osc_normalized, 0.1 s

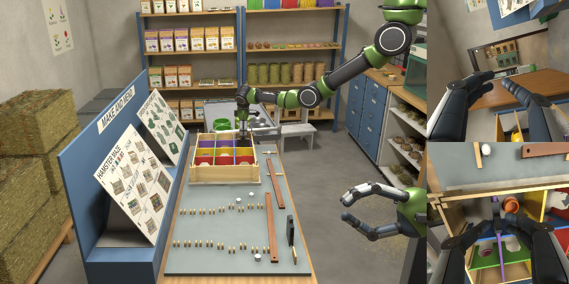R 591 -634 998, 2 10 -99, 4 99 10, 25, tips 0 -22 146, 12 20 146, -12 20 147. L 478 509 1322, 99 -16 0, 5 33 -94, 12, tips 0 15 145, 12 -14 147, -12 -14 147. Base. Camera 716 1053 1710, 2 -91 -40, -100 0 -4

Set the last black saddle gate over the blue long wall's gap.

[-0.009, 0.070, 0.050, -0.002, -0.001, 0.041, 0.62, 0.000, 0.000, 0.000, 0.000, 0.000, 0.000, 0.000, 0.000, 0.000, 0.000, 0.000, 0.000, 0.000, 0.000, 0.000, 0.81, 0.000, 0.000, 0.000, 0.000, 0.000, 0.000, 0.000, 0.000, 0.000, 0.000, 0.000, 0.000]
